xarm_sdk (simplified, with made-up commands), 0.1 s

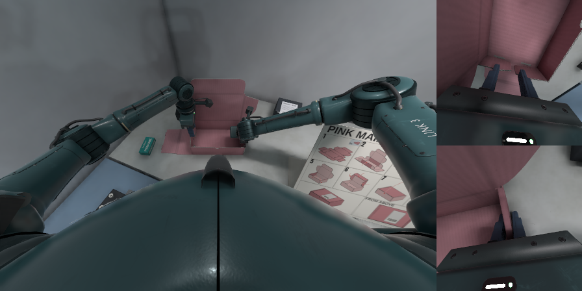R 535 -112 27, 58 -8 -81, -3 -100 7, 15. L 517 114 75, 3 -1 -100, -100 -2 -3, 41. Base. Head 0 56. Camera 100 0 568, 56 0 -83, 0 -100 0
right.set_servo_cartesian([534.8, -111.9, 27.1, 175.1, -35.7, 0.9])
right.set_gripper_position(112)
left.set_servo_cartesian([517.2, 114.3, 75.3, -178.2, -0.8, -89.1])
left.set_gripper_position(316)
base.move(0.0, 0.0, 0.0)
head.move(0.0, 56.0)

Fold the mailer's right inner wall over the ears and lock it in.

right.set_servo_cartesian([535.6, -111.8, 26.9, 174.9, -36.2, 1.0])
right.set_gripper_position(106)
left.set_servo_cartesian([517.2, 114.4, 72.4, -178.5, -0.8, -89.1])
base.move(0.0, -0.1, 0.0)
